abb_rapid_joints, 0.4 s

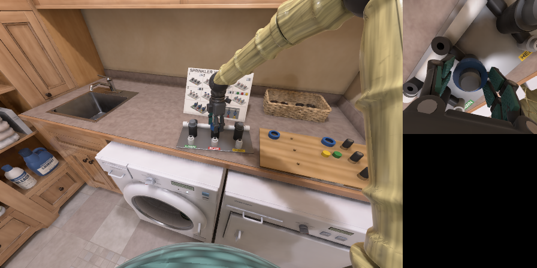R joints 137 2 27 95 -26 -50 103, 765 -8 88, -1 0 -100, -92 -40 1, 66. Torso joints 660. Base. Camera 135 8 558, 76 7 -65, 10 -100 0
MoveAbsJ [137.1,2.2,26.9,94.6,-25.8,-49.8,103.0], vmax, fine, tool0;
g_MoveTo 66.2;
Set_torso [660.1];
Set_base [0.0,0.0,0.0];

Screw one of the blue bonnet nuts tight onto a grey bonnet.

MoveAbsJ [132.8,9.4,35.7,94.6,-39.2,-54.6,66.3], vmax, fine, tool0;
Set_base [0.0,0.1,0.0];
